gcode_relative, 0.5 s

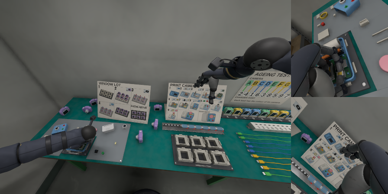R 450 -308 386, 0 0 -100, 100 0 0, 96, tips 15 -12 123, 21 106 124, 4 106 125, -13 107 122, -28 104 102. L 464 349 16, 13 0 -99, -8 -100 -1, 0, tips 18 -35 106, 24 -55 108, 6 -45 63, -10 -43 56, -22 -41 51. Base. Camera 134 -10 656, 76 -8 -65, -11 -99 0

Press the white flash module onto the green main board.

T2 G91 G1 X-0.5 Y1.1 Z8.7
